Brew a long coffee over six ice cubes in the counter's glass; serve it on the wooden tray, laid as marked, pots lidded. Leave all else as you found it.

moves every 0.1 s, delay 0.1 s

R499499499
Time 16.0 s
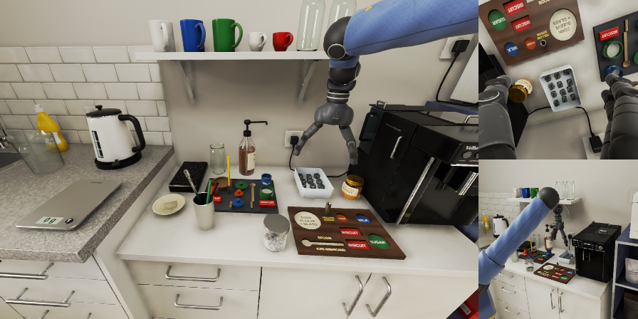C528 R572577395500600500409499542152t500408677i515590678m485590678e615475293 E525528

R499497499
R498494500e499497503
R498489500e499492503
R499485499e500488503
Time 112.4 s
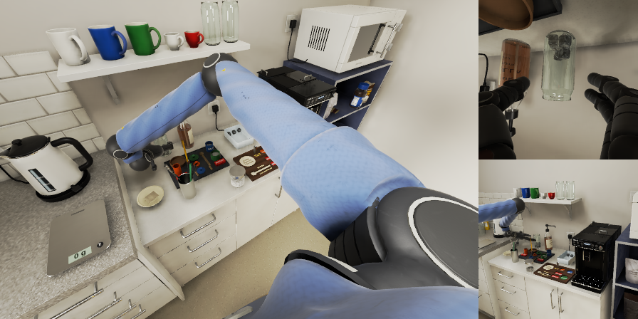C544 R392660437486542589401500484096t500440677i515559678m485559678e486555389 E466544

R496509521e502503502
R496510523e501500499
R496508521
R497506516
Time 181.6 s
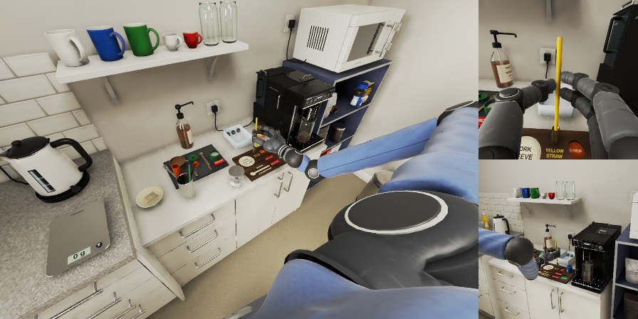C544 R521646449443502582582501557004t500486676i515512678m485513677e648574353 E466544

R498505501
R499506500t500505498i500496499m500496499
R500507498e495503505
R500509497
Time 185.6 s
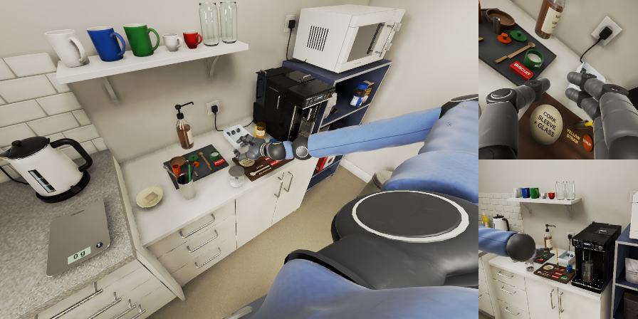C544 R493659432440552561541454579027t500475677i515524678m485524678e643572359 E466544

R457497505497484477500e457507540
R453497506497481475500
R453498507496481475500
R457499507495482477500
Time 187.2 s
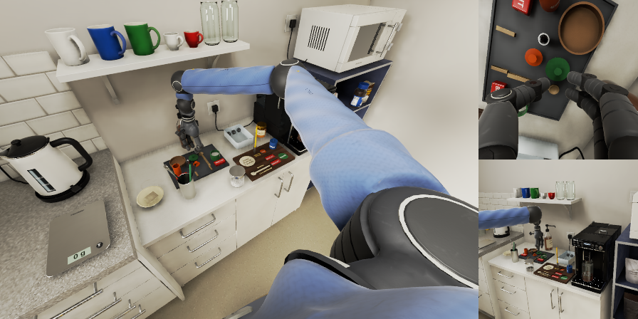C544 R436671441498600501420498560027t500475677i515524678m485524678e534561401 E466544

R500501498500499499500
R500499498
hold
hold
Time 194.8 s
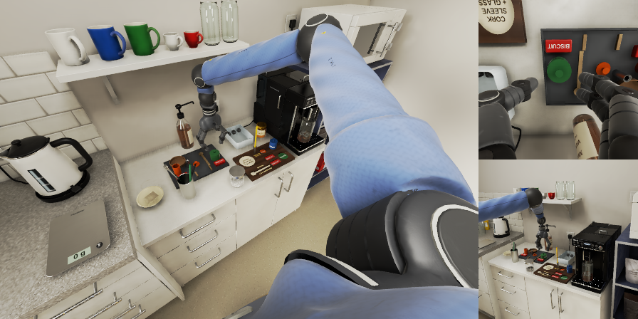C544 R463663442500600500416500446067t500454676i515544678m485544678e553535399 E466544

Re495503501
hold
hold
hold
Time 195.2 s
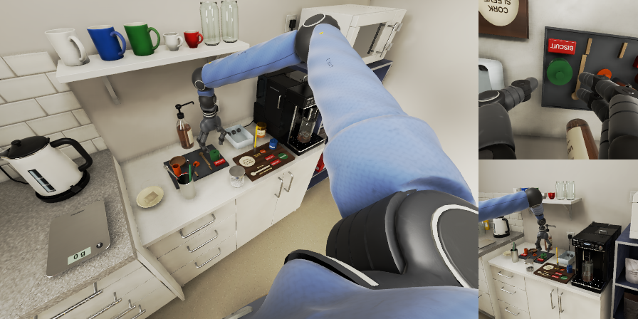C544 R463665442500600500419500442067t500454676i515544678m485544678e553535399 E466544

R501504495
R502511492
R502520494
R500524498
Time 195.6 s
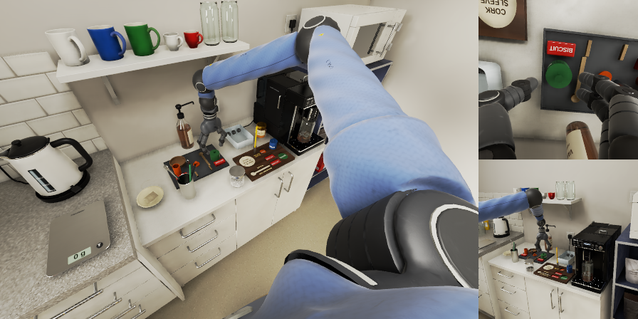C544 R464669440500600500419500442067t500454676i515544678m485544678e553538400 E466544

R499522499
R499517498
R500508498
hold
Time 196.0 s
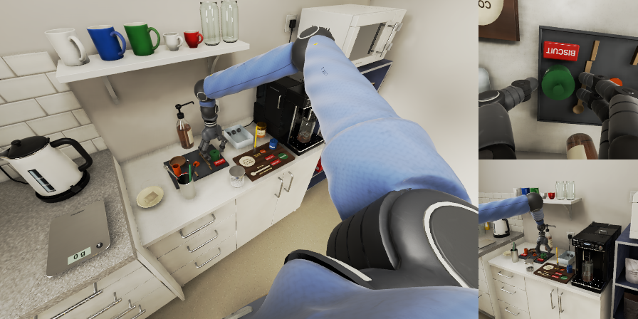C544 R463678440500600499419500442067t500454676i515544678m485544678e552543400 E466544

R500498499
hold
Rt500504500i500496500m500496500
Rt500512500i500488500m500488500
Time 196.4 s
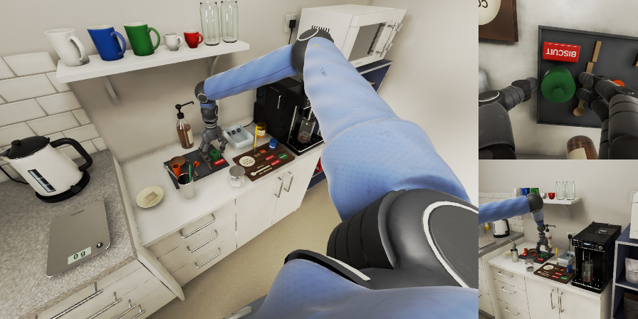C544 R463678440500600500419500442067t500455676i515544678m485544678e552543400 E466544

Rt500512500i500488500
Rt500502500i500498500m500498500
Rt500504499i500497499m500498499
Rt500509498i500493498m500495499
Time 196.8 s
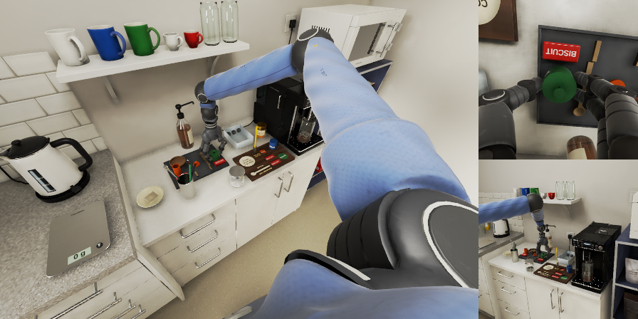C544 R463678440500600500419500442050t500463677i515536678m485535678e552543400 E466544

Rt500515496i500488497m500489498
Rt500513497
Rt500513497i500488498m500490498
hold
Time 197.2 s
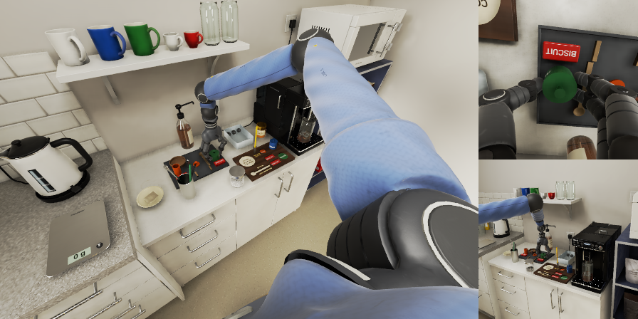C544 R463678440500600500419500442045t500466676i515534678m485533677e552543400 E466544

hold
R501488498500499500500e500492499
R502479497e504487498
R508476493500497500500
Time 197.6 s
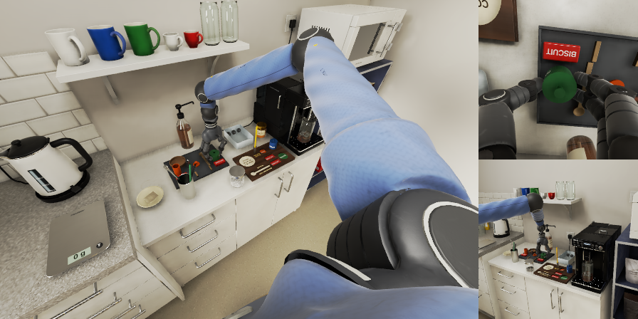C544 R464676440500600500419500441045t500466676i515534678m485532677e553539400 E466544

R517480488500495500500
R531485484500493500500
R543491480500491500500
R552497479500489499500e547498491
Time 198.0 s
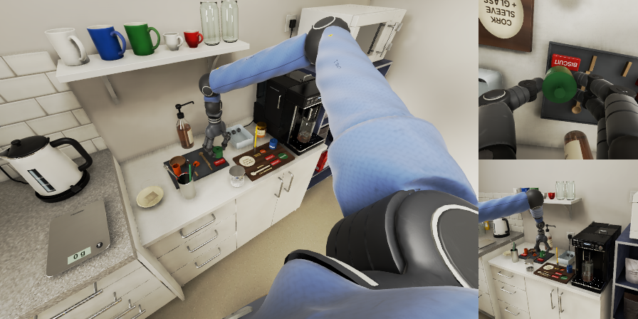C544 R474669435499600500425500434045t500466676i515534678m485532677e568535397 E466544

R555500480500488499500e550498488
R556501484499488500500e551502486
R559501489499488500500e551506484
R560500495499487499500e551506482
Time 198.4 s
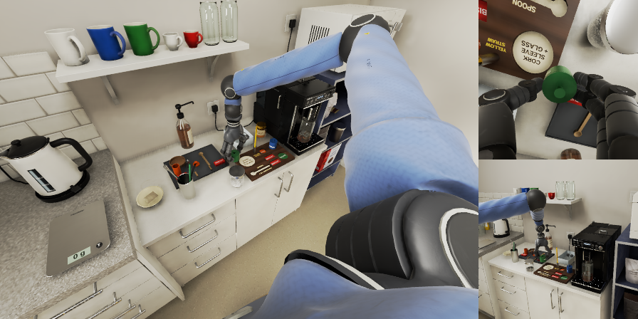C544 R498669428499600500438500422045t500466676i515534678m485532677e591535391 E466544

R560500499500487499500
R558499505500487500500e552522478
R559499508500486500500e551529476
R559498512500487499500e543522477
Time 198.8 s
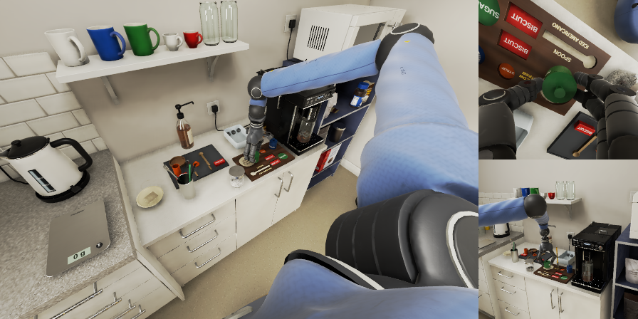C544 R524670429499600500455500411045t500466676i515534678m485532677e615543381 E466544

R557495515500487499500e534512479
R555494518500487499500e528506481
R551494519500488499500
R541494519500489499500
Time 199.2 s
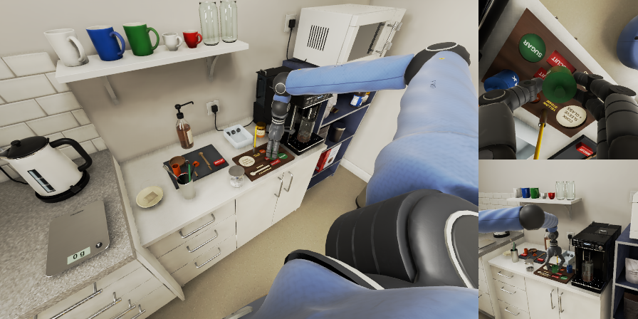C544 R548669437499600500473499404045t500466676i515534678m485532677e629547372 E466544

R530495517501490499500
R516501513501491499500
R506507507501493499500
R500506502
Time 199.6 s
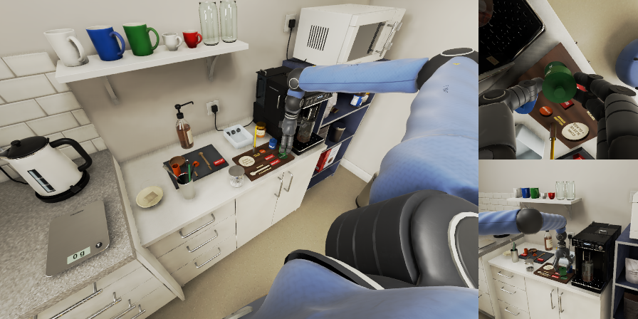C544 R559669444499600500488500401045t500466676i515534678m485532677e630548371 E466544

hold
hold
hold
R499504498
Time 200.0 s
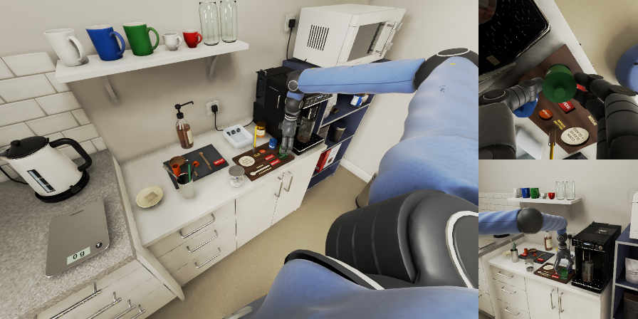C544 R559671444500600500489500401045t500466676i515534678m485532677e630548371 E466544

R497510498
R497512499e496509504
R499511499
R501510498
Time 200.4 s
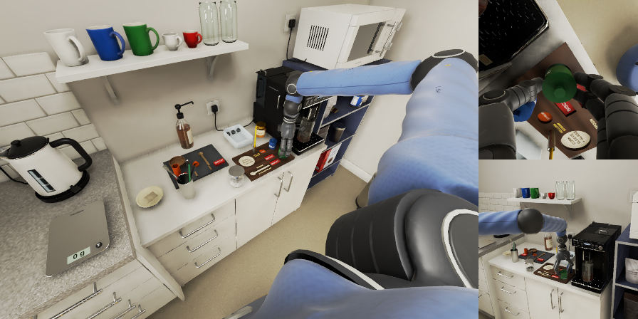C544 R559675444500600500489500401045t500466676i515534678m485532677e629550372 E466544

R500506499
R499502499
hold
hold
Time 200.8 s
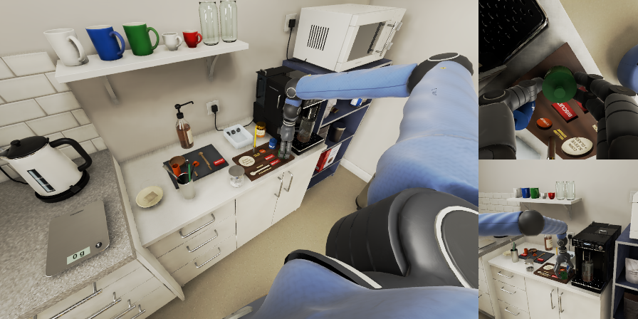C544 R559678444500600500489500401045t500466676i515534678m485532677e628551372 E466544

R500499498
hold
hold
Rt500507498i500494498m500495499
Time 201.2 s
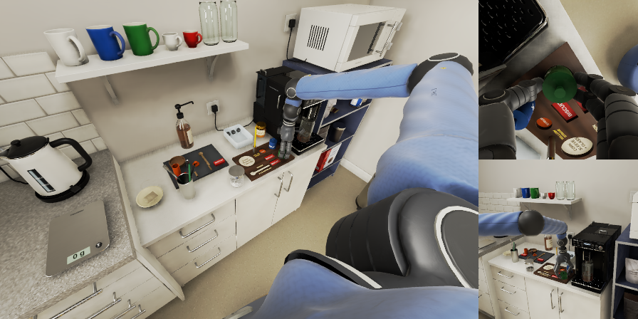C544 R559678444500600500489500401045t500465676i515534678m485532677e629551372 E466544

Rt500501500i500499500m500499500
Rt500499500i500501500m500501500
Rt500498500i500503500m500503500
Rt500497500i500504500m500504500
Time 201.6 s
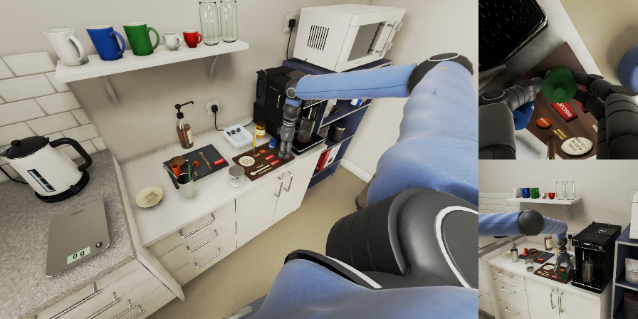C544 R559678444500600500489500401048t500463676i515535678m485533678e629551372 E466544

Rt500494500i500507500m500507500
Ri500505500m500506500
hold
hold
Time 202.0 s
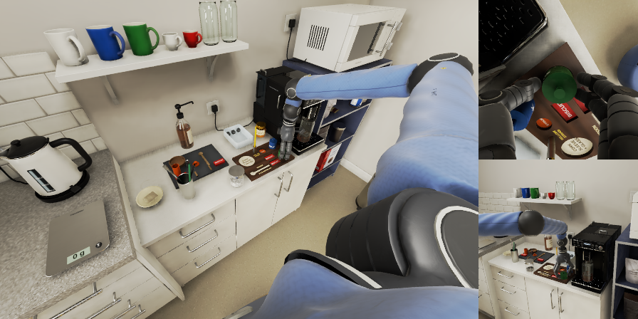C544 R559678444500600500489500401060t500458676i515541678m485540678e629551372 E466544

hold
R499492499
R500480499
R500470498502499502500
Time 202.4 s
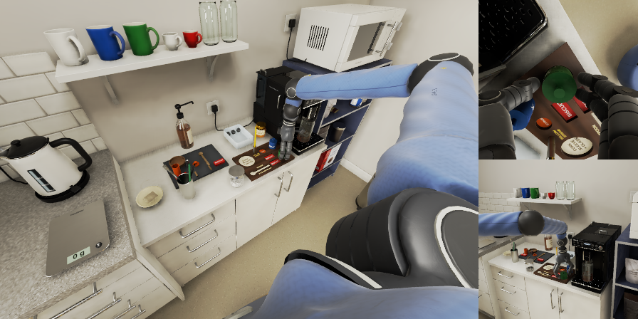C544 R559676444500600500489500401061t500457676i515541678m485541678e630551371 E466544

R499466497505497506500
R498467495510494509500
R494469492515491512500
R486474487516488512500
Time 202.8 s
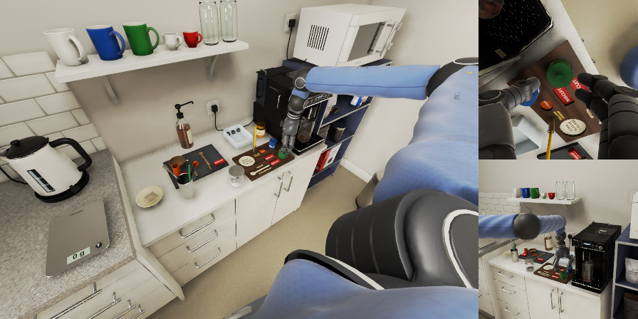C544 R558663443490599511495511401061t500457676i515541678m485541678e645554358 E466544

R473479481514485508500
R460486476511483503500
R449495474505483498500
R444502475500484494500e468481534
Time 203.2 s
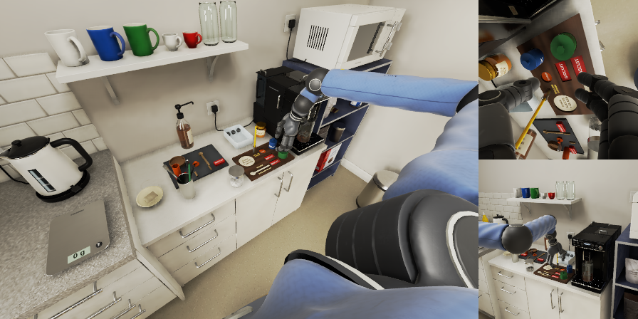C544 R544655436477594526516529406061t500457676i515541678m485541678e648557354 E466544

R444505479497486492500e455474545
R447505484495488491500
R448504489494490492500
R449503494494492493500
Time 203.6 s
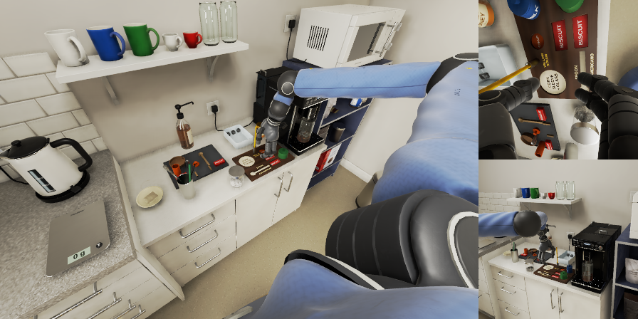C544 R521659427485597517538522410061t500457676i515541678m485541678e626546374 E466544

R447504498494493494500e434482540
R446505502495494494500e432483536
R444506504495494494500
R441509504495495495500
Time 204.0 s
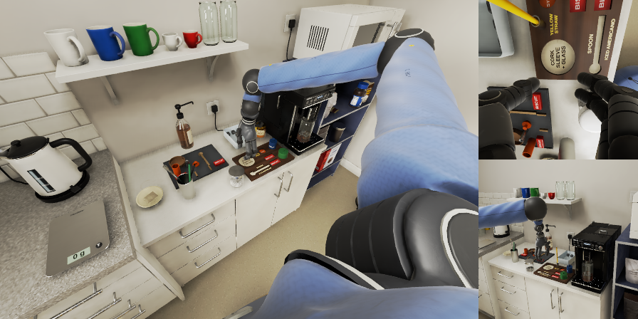C544 R498661427493599507549510413061t500457676i515541678m485541678e595538390 E466544

R441513503496496496500
R445517502497497497500
R456520500498497498500e446508513
R473520499
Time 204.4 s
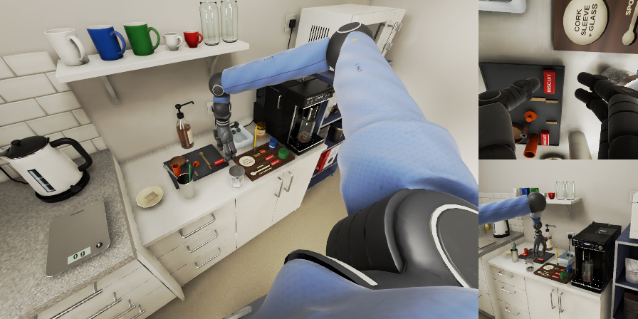C544 R474669428500600500554500416061t500457676i515541678m485541678e567540398 E466544

R488516498500499500500
R497508498
hold
hold
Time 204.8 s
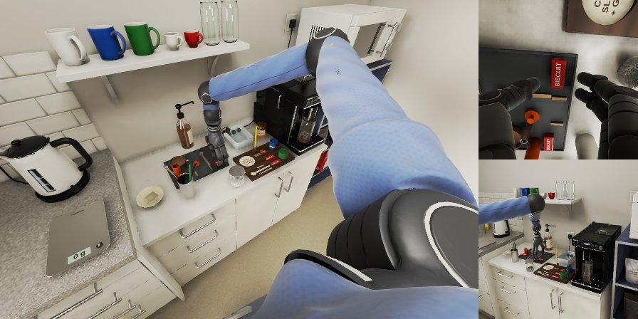C544 R469675428500600499555499417061t500457676i515541678m485541678e562542399 E466544

R503501500t500501500i500498500m500499500
R505505502501501500500t500510500i500490500m500491500
R505509502t500502500i500498500m500499500
R503511500500501500500t500507499i500495499m500495500
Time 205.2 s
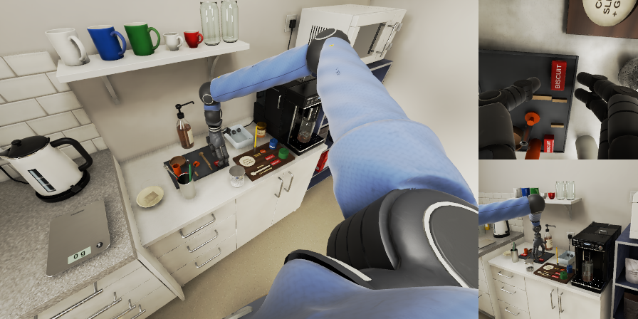C544 R470676429500600500555500416052t500462677i515536678m485537678e563544399 E466544

R501510499t500505500i500495500m500496500
R500508498t500504500i500495500
R500504498t500503500i500496500m500496500
Rt500503500
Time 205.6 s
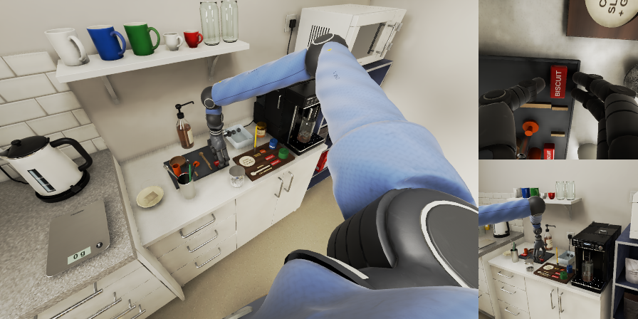C544 R471681429500600500554500416043t500467676i515532678m485533677e563546400 E466544

Rt500509498i500494499m500494499
Rt500513496i500490498m500490498
Rt500509498i500492499m500493499
Rt500501500i500498500m500498500
